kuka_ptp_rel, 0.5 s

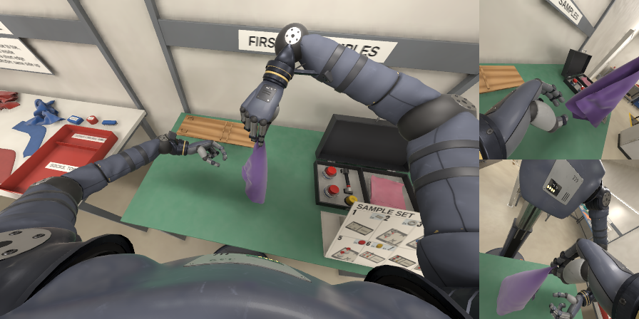R joints 85 22 -77 88 132 -96 -82, 405 -15 1302, -15 9 -98, -88 45 17, 0, tips 17 41 124, 26 51 126, 6 44 124, -10 43 56, -22 42 51. L joints 36 49 -62 83 139 -49 -23, 464 119 1083, -48 -78 -41, -85 52 1, 25, tips 15 -27 124, 24 -67 125, 6 -67 125, -10 -40 66, -21 -39 60. Torso joints 942. Base. Head 6 57. Camera 120 7 1640, 54 5 -84, 10 -100 0

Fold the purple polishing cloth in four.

R: PTP_REL {A1 0.56, A2 -3.27, A3 -0.16, A4 0.77, A5 -1.03, A6 -3.50, A7 -2.78}
L: PTP_REL {A1 4.07, A2 -4.28, A3 -1.09, A4 -6.26, A5 -0.58, A6 -13.28, A7 -1.40}
L: GRIP(24.8)
